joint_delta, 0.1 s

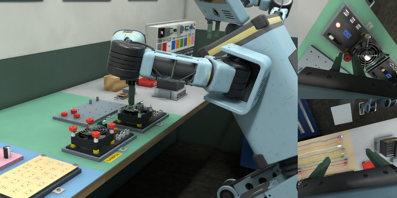R joints 45 126 4 102 128 -96 12, 376 -480 273, 0 0 -100, 0 100 0, 110. L joints 138 46 -97 116 -80 89 -80, 463 194 80, 0 0 -100, -51 86 0, 30. Torso joints 296. Base. Camera -185 1335 470, 43 -86 -28, -89 -46 4

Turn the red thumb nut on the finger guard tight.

R501501501498501498499500 L521497480499511490797500 T498
